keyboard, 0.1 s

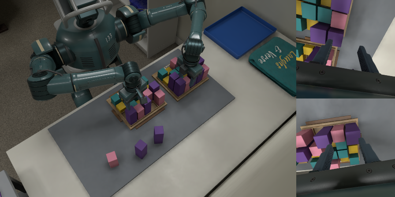R -54 897 539, 1 100 -1, -72 0 -69, 57. L 181 902 668, 0 100 0, 62 0 -78, 57. Base. Camera 1075, 1 85 53, 100 -1 0

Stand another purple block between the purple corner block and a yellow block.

R> d4 f3 s23 q1
